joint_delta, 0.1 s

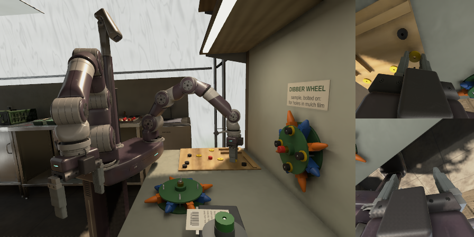R joints 52 -18 41 109 0 49 -52, 230 -401 147, 1 -1 -100, 0 -100 1, 94. L joints 6 33 21 80 0 46 -13, 513 239 52, 0 1 -100, -12 -99 -1, 31. Torso joints 614. Base. Camera 634 -662 403, -43 89 -15, 90 43 -4

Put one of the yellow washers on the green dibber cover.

L441451501536502515557469 B500500500
